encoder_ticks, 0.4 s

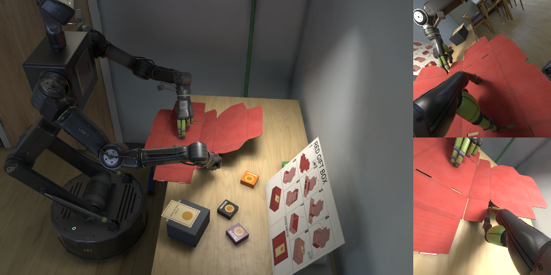R joints 55 26 -30 51 68 -80 -67, 613 -254 799, 5 -8 -100, 35 93 -5, 38, tips 24 82 96, 26 130 111, 4 139 114, -10 38 59, -22 37 55. L joints 45 20 -45 87 67 -78 -40, 482 27 797, 1 1 -100, -12 99 0, 96, tips 15 12 123, 23 -106 124, 8 -107 125, -10 -40 66, -22 -39 60. Torso joints 369. Base. Camera 640 -1244 1888, -2 74 -67, 100 5 2
2677,2345,1711,2628,2827,1135,1280,38,24,82,96,26,130,111,4,139,114,-10,38,59,-22,37,55,2557,2275,1533,3041,2814,1161,1597,96,15,12,123,23,-106,124,8,-107,125,-10,-40,66,-22,-39,60,369,0,0,2048

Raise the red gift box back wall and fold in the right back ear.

2677,2344,1710,2625,2827,1134,1277,40,26,84,87,27,139,102,4,140,114,-10,38,59,-21,37,55,2562,2266,1515,3024,2806,1144,1596,96,15,12,123,23,-106,124,10,-104,127,-10,-40,66,-21,-39,61,369,0,0,2048
